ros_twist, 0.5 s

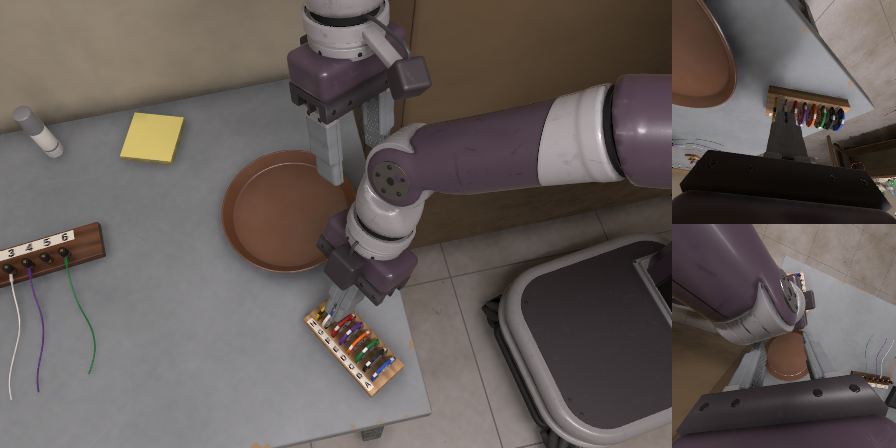R 557 -170 232, 7 31 -95, 91 37 19, 52. L 608 -81 57, 40 20 -89, -40 92 3, 2. Camera 651 114 727, -10 -40 -91, -95 32 -4

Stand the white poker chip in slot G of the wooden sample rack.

right_twist: {linear: {x: 0.000, y: 0.000, z: 0.000}, angular: {x: 0.00, y: 0.00, z: 0.00}}
right_gripper: {position: 0.052}
left_twist: {linear: {x: -0.005, y: 0.000, z: -0.005}, angular: {x: -0.09, y: -0.05, z: -0.12}}
left_gripper: {position: 0.000}
